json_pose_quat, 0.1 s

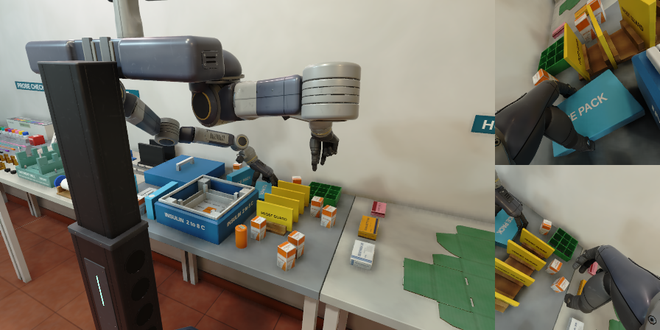R 384 -388 251, -1 0 -100, 100 0 -1, 48, tips 15 15 124, 24 79 126, 6 79 125, -10 40 66, -21 39 59. L 546 -123 23, 0 0 -100, -27 96 0, 85, tips 15 3 125, 24 -98 126, 6 -96 125, -10 -42 56, -22 -42 51. Base. Camera -495 -605 589, 82 44 -36, 48 -88 0
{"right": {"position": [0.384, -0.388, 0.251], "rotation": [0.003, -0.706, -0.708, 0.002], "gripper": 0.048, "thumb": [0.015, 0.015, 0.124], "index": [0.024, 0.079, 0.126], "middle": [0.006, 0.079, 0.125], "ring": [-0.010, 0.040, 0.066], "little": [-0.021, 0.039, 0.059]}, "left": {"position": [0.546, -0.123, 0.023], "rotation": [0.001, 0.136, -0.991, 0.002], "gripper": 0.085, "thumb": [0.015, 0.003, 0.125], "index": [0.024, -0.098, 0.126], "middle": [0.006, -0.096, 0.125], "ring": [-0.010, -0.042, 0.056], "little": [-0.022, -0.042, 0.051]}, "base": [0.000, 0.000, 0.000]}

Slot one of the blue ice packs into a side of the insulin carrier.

{"right": {"gripper": 0.049}, "left": {"position": [0.547, -0.123, 0.025], "rotation": [0.001, 0.136, -0.991, 0.001], "gripper": 0.070, "thumb": [0.017, -0.042, 0.122], "index": [0.023, -0.077, 0.128], "middle": [0.006, -0.073, 0.122], "ring": [-0.010, -0.043, 0.056]}}
